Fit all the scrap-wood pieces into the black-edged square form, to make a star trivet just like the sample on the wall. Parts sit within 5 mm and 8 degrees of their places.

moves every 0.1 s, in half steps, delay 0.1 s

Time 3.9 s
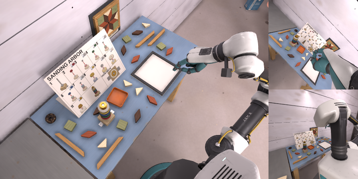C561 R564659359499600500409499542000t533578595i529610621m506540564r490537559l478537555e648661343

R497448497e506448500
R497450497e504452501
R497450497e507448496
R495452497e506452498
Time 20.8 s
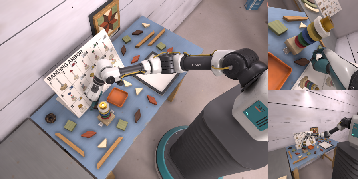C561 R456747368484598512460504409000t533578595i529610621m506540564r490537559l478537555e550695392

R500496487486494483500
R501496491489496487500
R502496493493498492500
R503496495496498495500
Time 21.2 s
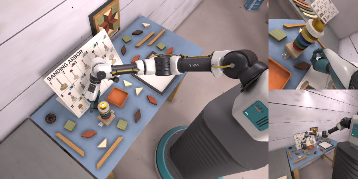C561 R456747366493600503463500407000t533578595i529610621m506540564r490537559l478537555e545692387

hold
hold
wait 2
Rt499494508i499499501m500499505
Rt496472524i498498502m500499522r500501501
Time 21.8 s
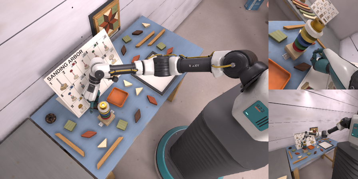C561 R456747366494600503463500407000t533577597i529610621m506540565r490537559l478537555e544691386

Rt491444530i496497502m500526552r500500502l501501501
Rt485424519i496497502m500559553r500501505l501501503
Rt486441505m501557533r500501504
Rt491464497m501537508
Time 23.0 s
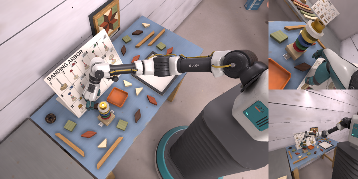C561 R456747365494600503467500406070t515506625i524589625m506591625r490540566l479539559e544691386

R510508493500484500500t500507500i500489500m500488500
R511516494500488500500t500505500i500495500m500495500
R509518495500492500500t500503500i500497500m500495500
R507512496t500507500i500496500r500500499
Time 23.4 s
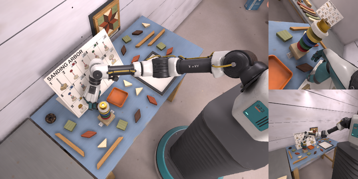C561 R458750364494600502476500403051t515514624i524579625m506580625r490540566l479539559e542691383

R504506499t500502500i500499500r500500501
Rt501509498i499495499m500495499r500500499l500500499
Rt500498500i500501500m500500501r500500501l500500501
Rm500501500l500500501
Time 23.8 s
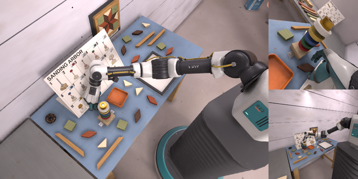C561 R458751364494600502476500403040t516521624i523575625m506576625r490540566l479539559e542691382

hold
Rm500501500
hold
Rr500500499
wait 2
R506508498501498502500
R506520498t500504500i500496500m500496500
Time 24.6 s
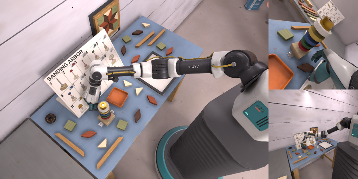C561 R458752364493600502476500403047t515516625i524577626m506578625r490540566l479539560e542691382

R506528498500498500500t500505500i500498500m500498500l500500499
R504526499i500496500m500496500
R504520499t500505500i500495500m500495500
R504512499t500504500i500495500m500495500
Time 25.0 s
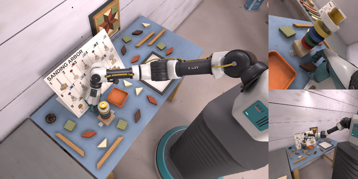C561 R458758364494600502477500403037t515521625i524573626m506573625r490540566l479539559e540691379

Rt500502500i500499500m500499500
Rt500506499i500497499m500498499r500500498l500500499
Rr500500497l501500497
Rm500497500r500500497
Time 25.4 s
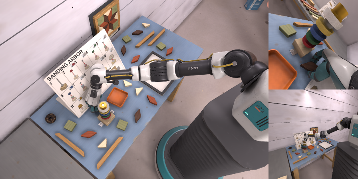C561 R458759364493600502477500403032t515524624i524570625m506571625r490540564l479539558e540691378

Ri499497500m500497500r500500497l501501497
Rt501505499
Rr500501498l500501498
hold
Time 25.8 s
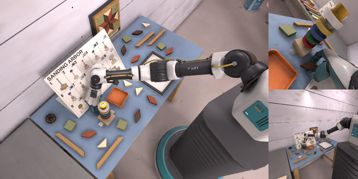C561 R458759364493600502477500403031t515524624i523570626m506570625r490540561l479540555e540691378

hold
Ri500497499r499501499
hold
R506494500
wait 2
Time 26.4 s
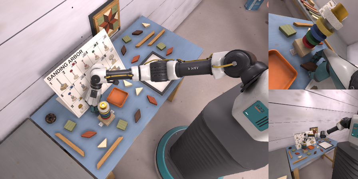C561 R458759364494600502477500403031t515524624i524570625m506570625r490541560l479540554e540691378

hold
R504486499
R504478499
R504466501
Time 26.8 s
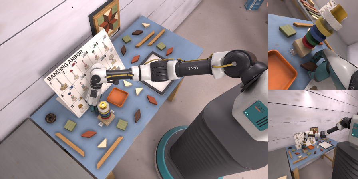C561 R458757364493600502477500403031t515524624i524570625m506570625r490541560l479540554e541691379

R505456503
R506442511500498500500
R509434520498496501500
R522444541500490500500
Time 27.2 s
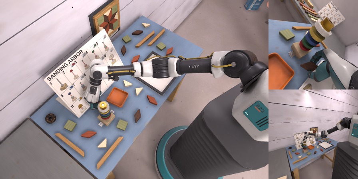C561 R458747366493600502479500402031t515524624i524570625m506570625r490541560l479540554e543690386

R540460559500484500500
R560480556500480500500
R574490541500478500500
R579496517500482500500
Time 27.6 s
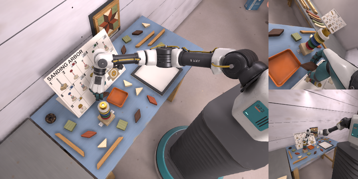C561 R468743376493600501491501400031t515524624i524570625m506570625r490541560l479540554e550686401

R577496496498486501500
R578496475497486499500
R579498460499484498500
R580500447499486498500
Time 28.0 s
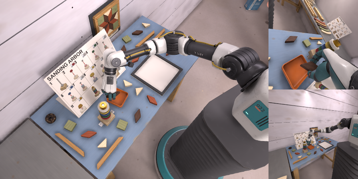C561 R484743373493600500502500400031t515524624i524570625m506570625r490541560l479540554e559678416

R578500437499488498500
R574500430
R567500428500502500500
R556502427498508501500
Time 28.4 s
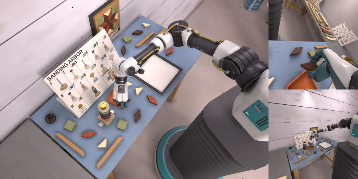C561 R498743360493600500506501400031t515524624i524570625m506570625r490541560l479540554e563672422

R546502426498510501500
R527502434498510501500
R511502444500510500500
R501502458500508500500
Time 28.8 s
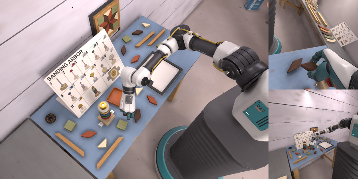C561 R505744347493600500499500400031t515524624i524570625m506570625r490541560l479540554e568683419

R498500469500506500500
R498498482500504500500
hold
hold
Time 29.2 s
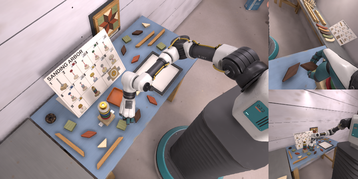C561 R504745343493600500496500400031t515524624i524570625m506570625r490541560l479540554e569690414

Rt499505499m500497499
hold
hold
hold
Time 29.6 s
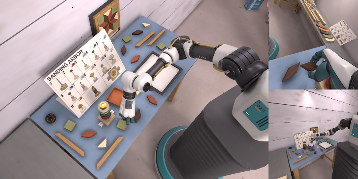C561 R504745343493600500496500400031t514524624i524570625m507570625r490541560l479540554e569690414

R499498496
R499500496
hold
hold
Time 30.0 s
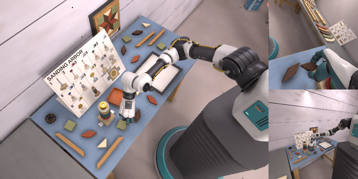C561 R504745343493600500496500400031t514524624i524570625m507570625r490541560l479540554e569691414

hold
B499499500
B496497499
Rt501506499i500498500 B491493497
B486490495
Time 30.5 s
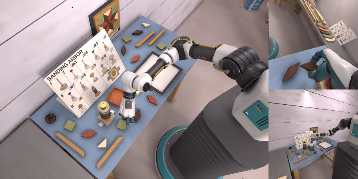C561 R504745345493600500496500400031t514524624i524570625m507570625r490541560l479540554e571691416

B482487493
B477484492
B473480491
B471478490
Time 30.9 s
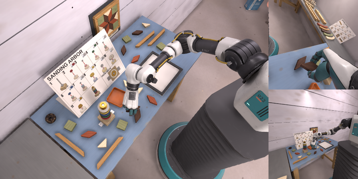C561 R510745359493600500493500400031t515524624i524570625m507570625r490541560l479540554e578691428

B468476489
B465475488
B463474487
B463473487
